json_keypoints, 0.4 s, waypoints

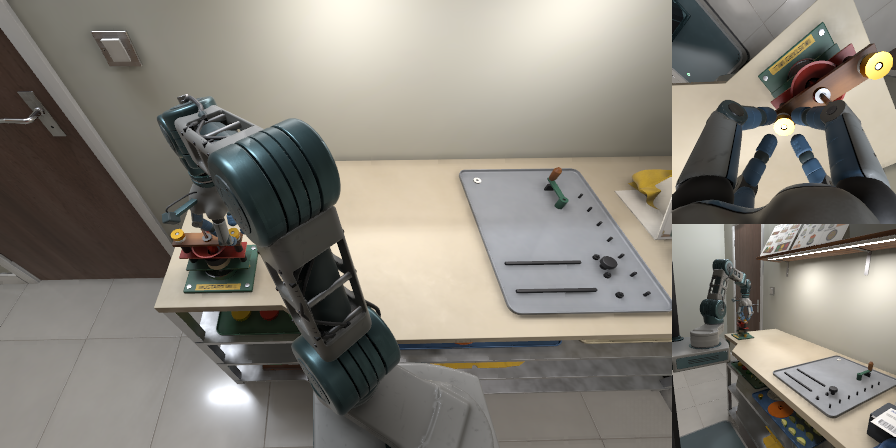R 460 369 169, 0 0 -100, 99 11 0, 33, tips 0 -26 157, 26 0 158, 0 26 157, -26 0 158. Base. Head -3 52. Camera 16 159 734, 62 -3 -78, -5 -100 0
{"arm": {"points": [459.4, 369.3, 288.9, 433.5, 366.3, 168.8, 486.3, 372.2, 169.0], "thumb": [0.0, -26.1, 157.4], "index": [26.1, 0.0, 157.7], "middle": [0.0, 26.0, 157.3], "ring": [-26.1, 0.0, 157.5]}, "base": [0.0, 0.0, 0.000], "head": [-0.050, 0.899]}

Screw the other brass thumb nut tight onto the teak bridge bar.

{"arm": {"points": [459.5, 369.7, 283.3, 438.6, 369.8, 163.2, 481.3, 369.4, 163.4], "thumb": [0.0, -21.1, 157.5], "index": [20.1, 0.0, 157.7], "middle": [0.0, 21.1, 157.3], "ring": [-21.1, 0.0, 157.5]}, "head": [-0.049, 0.900]}
